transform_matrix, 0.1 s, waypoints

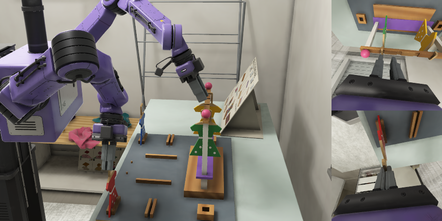R 290 -205 177, -4 -50 -86, 100 -8 0, 5. L 571 -29 335, 46 -8 -88, 19 98 1, 22. Base. Camera 521 -1157 740, -5 93 -37, 100 5 -1
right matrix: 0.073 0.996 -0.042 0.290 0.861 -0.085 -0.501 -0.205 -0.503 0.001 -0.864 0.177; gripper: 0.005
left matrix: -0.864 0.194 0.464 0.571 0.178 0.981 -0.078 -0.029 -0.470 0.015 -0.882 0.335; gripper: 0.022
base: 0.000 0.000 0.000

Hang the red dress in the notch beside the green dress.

right matrix: 0.074 0.996 -0.041 0.290 0.860 -0.084 -0.503 -0.204 -0.504 0.001 -0.864 0.192; gripper: 0.000
left matrix: -0.826 0.411 0.386 0.529 0.385 0.911 -0.146 0.026 -0.412 0.028 -0.911 0.342
base: 0.000 0.000 0.001
